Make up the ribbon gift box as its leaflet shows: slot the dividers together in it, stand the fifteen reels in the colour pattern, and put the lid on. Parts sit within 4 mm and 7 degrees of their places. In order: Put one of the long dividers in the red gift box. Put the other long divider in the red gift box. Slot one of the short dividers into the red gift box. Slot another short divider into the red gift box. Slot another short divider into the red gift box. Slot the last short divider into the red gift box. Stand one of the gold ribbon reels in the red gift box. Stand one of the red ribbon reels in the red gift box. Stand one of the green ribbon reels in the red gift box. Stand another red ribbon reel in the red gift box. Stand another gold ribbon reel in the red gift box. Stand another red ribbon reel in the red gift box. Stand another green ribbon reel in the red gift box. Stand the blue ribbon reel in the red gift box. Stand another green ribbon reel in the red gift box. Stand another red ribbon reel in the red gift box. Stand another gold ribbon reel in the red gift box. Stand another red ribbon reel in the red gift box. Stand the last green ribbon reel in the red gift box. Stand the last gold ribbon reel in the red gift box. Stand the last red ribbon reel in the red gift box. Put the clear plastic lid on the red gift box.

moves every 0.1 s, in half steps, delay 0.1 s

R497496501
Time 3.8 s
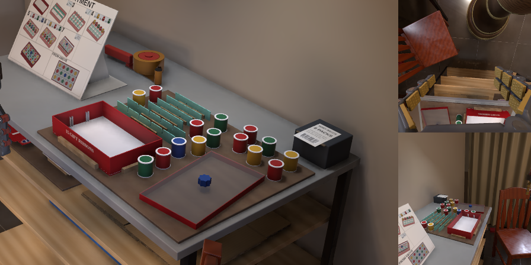C529 R403664532500600500424500565132e334516522

B501500500
B504499500
B508498500
B513497500
B517496500
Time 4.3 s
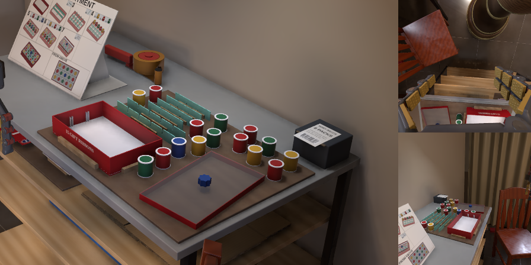C529 R405664534500600500424500565132e336516523

B521495500
B525494501
B528493501
B531492500
B534491500
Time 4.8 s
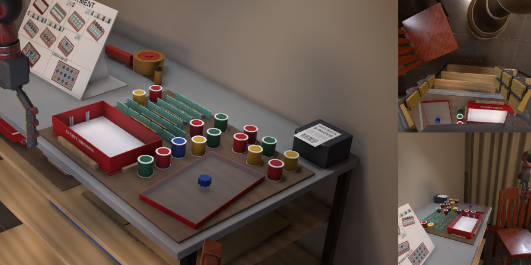C529 R416664542500600500424500565132e346516531

B537491500
B540491501
B542490501
B543489500
B544489500
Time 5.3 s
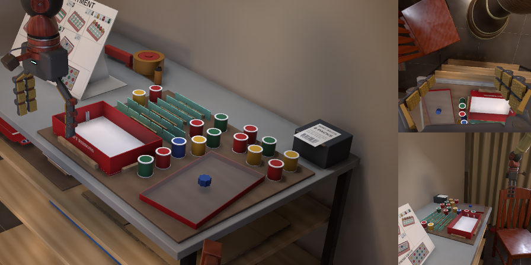C529 R433664555500600500424500565132e362516543

B546489501
B546489501
B546489500
B545489500
R497496498 B544489501
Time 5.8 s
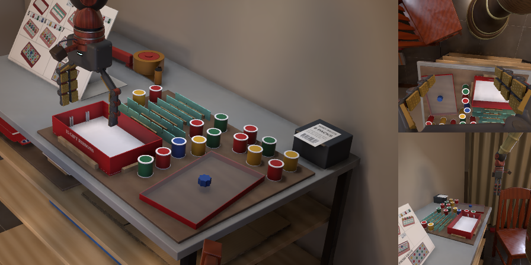C529 R453664570500600500424500565132e382516558

B543490501
B542490500
B540490500
B537491501
B534492501
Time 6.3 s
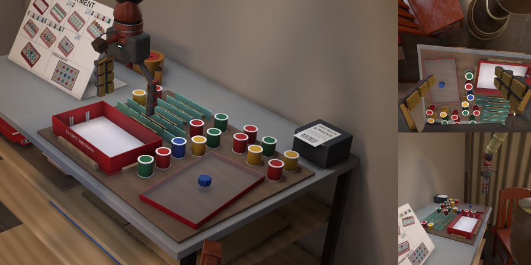C529 R472664583500600500424500565132e401516571

B531492500
B528493500
B525494500
B521495500
B517496500
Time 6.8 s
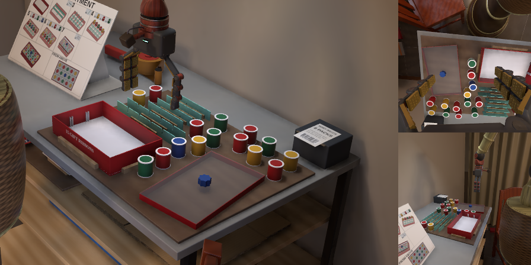C529 R485664593500600500424500565132e414516581

B512497500
B508498500
hold
hold
hold
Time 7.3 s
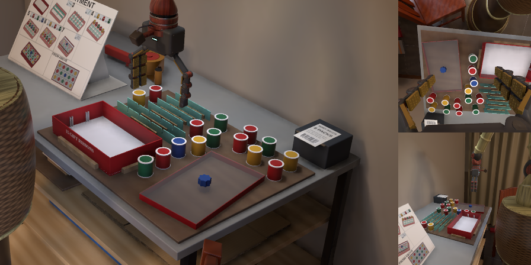C529 R488664596500600500424500565132e419516585

hold
hold
R493502524500488500460
R486506548500474500460
R483510562500468500460
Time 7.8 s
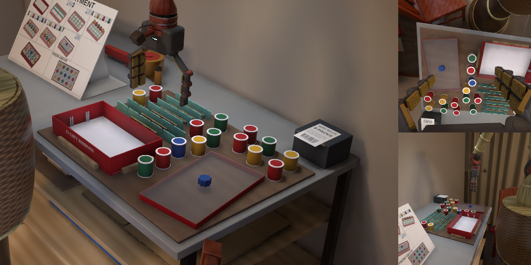C529 R488664599500600500420500560132e419516586

R483512569500464500500
R483514569502462501460
R483514569503464499460
R483514569503464499460
R483516569502462501460
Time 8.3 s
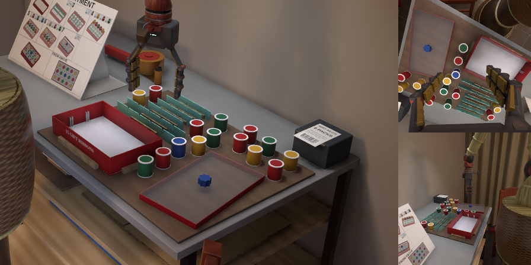C529 R484669617500600500405500530098e420518594

R484518567502462501460
R482522566503464499460
R482524566503464499460
R483528564501462498460
R486530564500462500460
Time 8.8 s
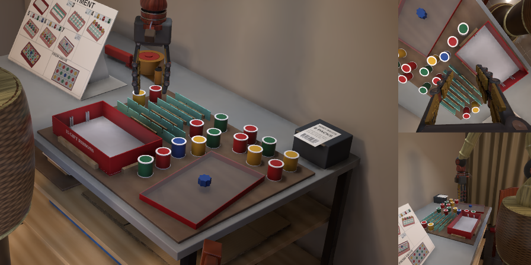C529 R480675636500600500400500496052e423523604

R485534561502464501500
R486536559503464499500
R484540555503462499500
R485542554502462501500
R487546550502464501500
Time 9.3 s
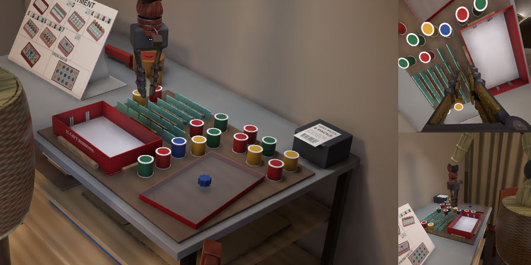C529 R477686652500600499408500461016e426530616

R491550548503464499500
R491550543503464499500
R489542535503470499500
R493532524501478498500
R496516511501488498500
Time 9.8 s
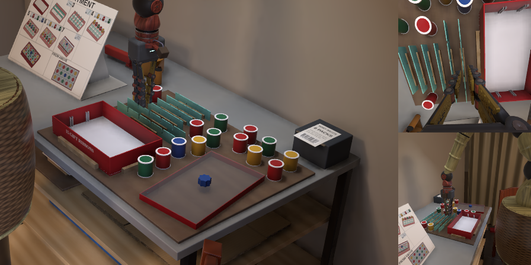C529 R474699664500600500424500435016e430540627

hold
hold
R499496497502500501500
hold
R499498497500500500500
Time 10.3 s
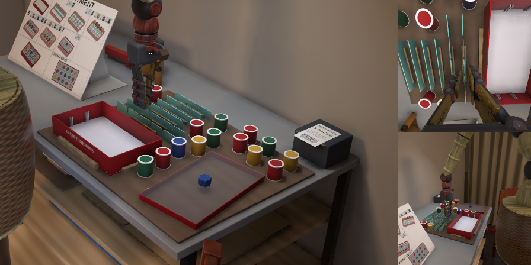C529 R474700665500600500426500433016e431542629

hold
hold
R498496499
hold
R498494499
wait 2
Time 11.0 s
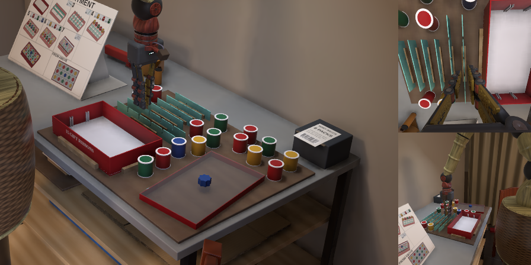C529 R474700665500600500426500433016e431542628

R499496497
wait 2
R498518499
R497538501
R497550501
R500546500501500498484
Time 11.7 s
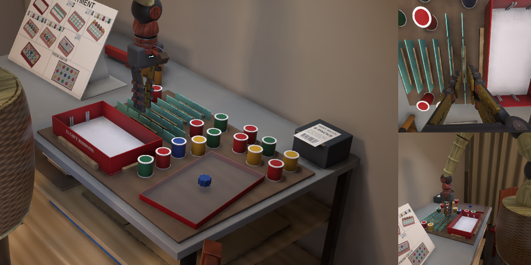C529 R474704665500600500426500433016e433545630

R498534499
R497520498
R498508499
hold
hold
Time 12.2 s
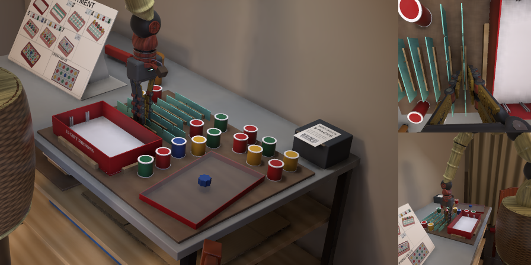C529 R474713665501600500426501433013e435551633

hold
hold
hold
R499470497
R498442496500502500500
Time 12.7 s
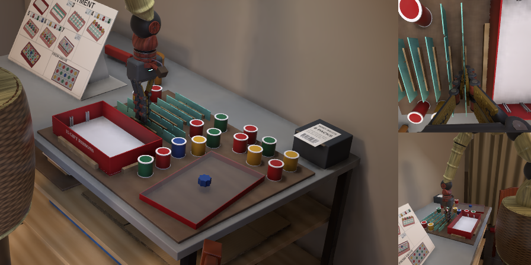C529 R474713665501600500426501433001e435551633

R489418487500504500500
R478416474499508502500
R459444451499514502500
R441478431499518502500
R432500421499518502500
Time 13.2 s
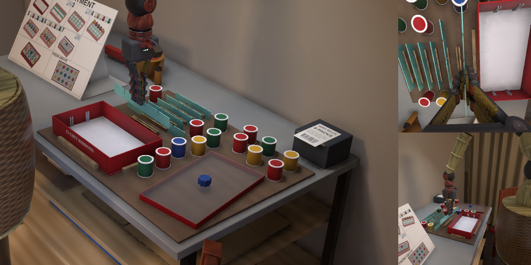C529 R469696660501600501422501437001e427537625

R437504426499516502500
R452504444499512502500
R468500463499508502500
R483498481
hold
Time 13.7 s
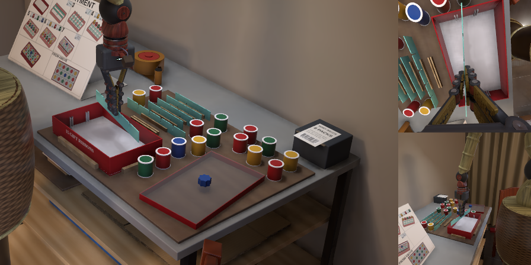C529 R455697644500600501415500448001e422532618

R499498497
hold
hold
hold
R499510497
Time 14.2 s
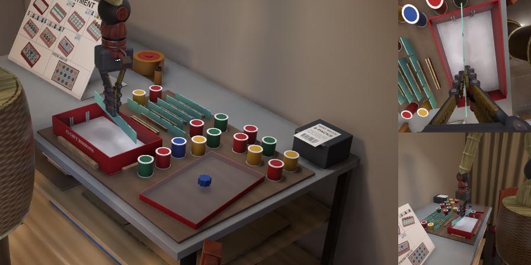C529 R455697643500600500414500448001e422532617

R499522497500498500500
R499520497501490498500
R498510499501480498500
R497504498500474500500
R497506498500476500500
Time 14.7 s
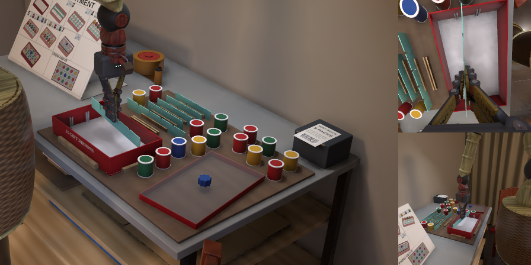C529 R455702643500600500420500440001e424535619

R499510497500486500500
R499516497
R498522499
R497526498501500498500
R498528499
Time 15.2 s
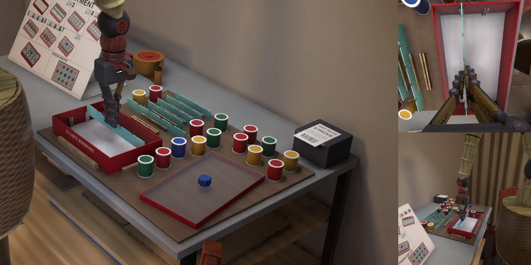C529 R455707643500600500426500433001e427538621

R499526497500500500510
R499520497
R498512499
R498504499
hold
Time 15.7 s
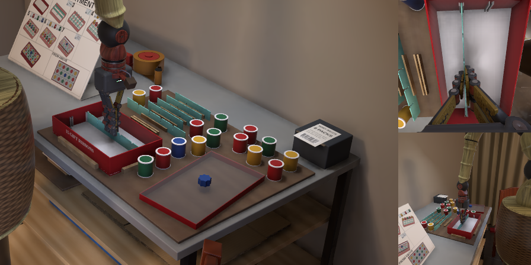C529 R455712642500600500426500433005e430543623

hold
hold
hold
hold
R499474497
R502450501
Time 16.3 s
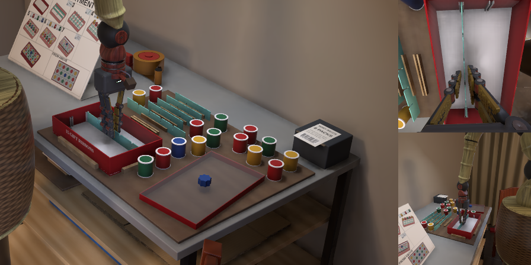C529 R455712642500600500426500433016e430544623

R516438516
R531442534
R549464554
R561488566
R564502570
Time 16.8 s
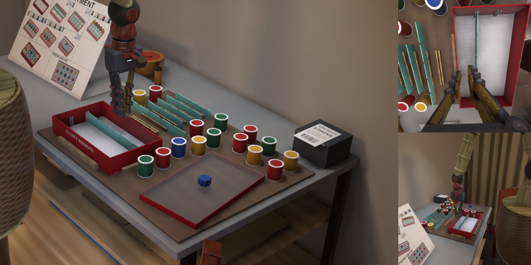C529 R462700651500600500426500433016e426536622

R565502571
R559500565
R552500558
R538498543
R525500529
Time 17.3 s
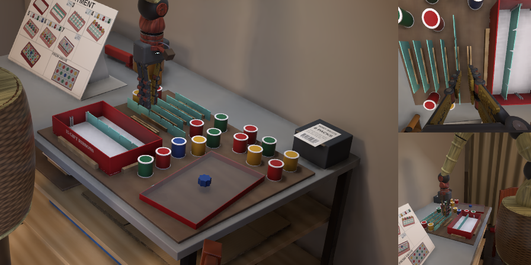C529 R479701669499600499426499433016e433545630

R514498513
hold
hold
hold
R498516499
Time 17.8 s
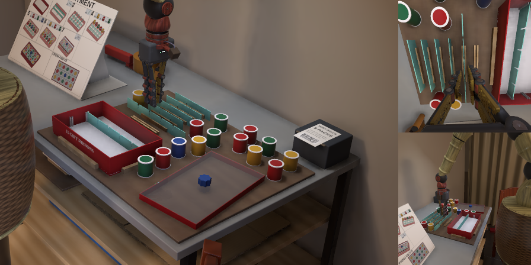C529 R481702671500600500426500433016e434547632

R498534499
R498544499
R500538500503500499484
R498530496
R499518497501500498500
